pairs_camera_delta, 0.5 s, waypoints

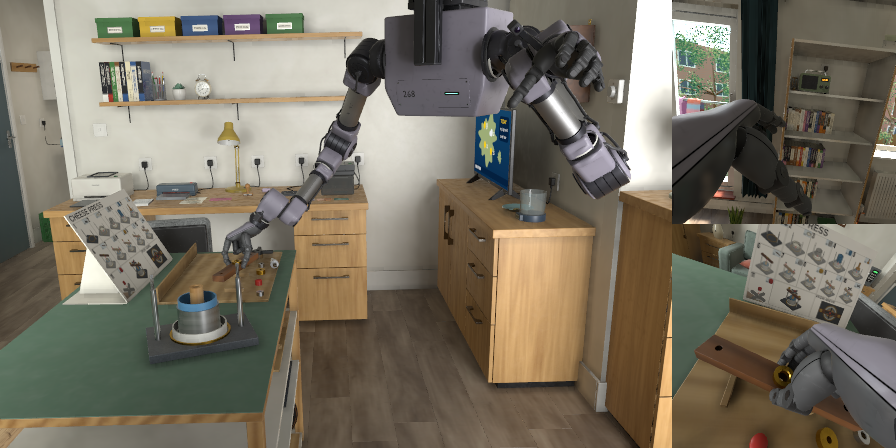R -307 123 1754, -6 100 -2, -96 -5 29, 30, tips 14 24 124, 22 69 125, 5 69 125, -12 42 56, -28 40 52. L 293 -201 815, -59 72 -38, -33 21 92, 96, tips 15 12 123, 26 -105 124, 5 -106 125, -16 -106 122, -40 -102 103. Base. Camera 607, -2 -97 -24

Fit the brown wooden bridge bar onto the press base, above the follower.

R: position x=+0 y=-4 z=-1 rotation rx=+0.1 ry=+2.3 rz=+0.6 grip=-15 thumb thumb_x=+4 thumb_y=+34 thumb_z=-13 index index_x=-1 index_y=-18 index_z=-6 middle middle_x=+0 middle_y=-17 middle_z=-6 ring ring_x=+0 ring_y=+0 ring_z=+0 little little_x=+0 little_y=-1 little_z=+1 | L: position x=+0 y=+0 z=+0 | base forward=+5 left=+3 turn_left=-0.2
